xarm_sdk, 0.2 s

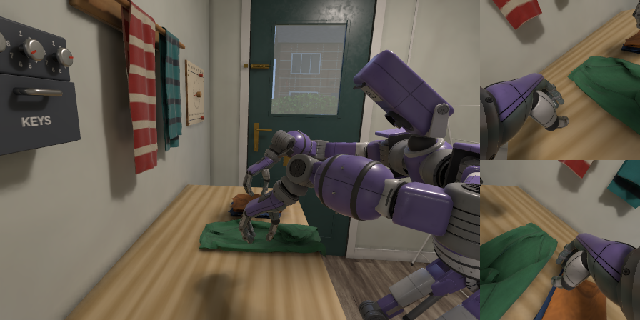R 596 -135 121, -3 10 -99, 98 20 -1, 28, tips 15 26 125, 21 68 125, 4 68 125, -13 69 121. L 591 173 113, -2 -10 -100, -98 20 0, 28, tips 15 -26 124, 21 -68 125, 4 -68 125, -13 -69 122. Base. Camera 615 787 449, 5 -98 -21, -100 -6 2
right.set_servo_cartesian([596.1, -135.1, 121.4, -179.7, -5.9, 101.4])
right.set_gripper_position(245)
right.move_thumb(15.0, 25.6, 124.5)
right.move_index(21.1, 68.2, 125.4)
right.move_middle(3.9, 68.3, 125.3)
right.move_ring(-12.8, 68.7, 121.3)
left.set_servo_cartesian([590.7, 172.7, 112.6, 179.9, -5.7, -101.8])
left.set_gripper_position(245)
left.move_thumb(14.9, -25.5, 124.1)
left.move_index(21.0, -68.3, 125.3)
left.move_middle(3.9, -68.1, 125.3)
left.move_ring(-12.6, -68.7, 121.7)
base.move(0.0, 0.0, 0.0)

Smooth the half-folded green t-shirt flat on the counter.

right.set_servo_cartesian([608.8, -144.8, 122.0, -180.3, -6.2, 101.7])
right.set_gripper_position(249)
right.move_thumb(15.0, 25.5, 124.5)
right.move_index(21.3, 67.7, 125.4)
right.move_middle(3.8, 68.1, 125.3)
right.move_ring(-12.8, 68.3, 121.3)
left.set_servo_cartesian([590.7, 172.7, 112.7, 179.9, -5.7, -101.8])
left.set_gripper_position(244)
left.move_thumb(15.0, -25.4, 124.1)
left.move_middle(3.7, -68.0, 125.1)
left.move_ring(-12.5, -68.4, 121.7)
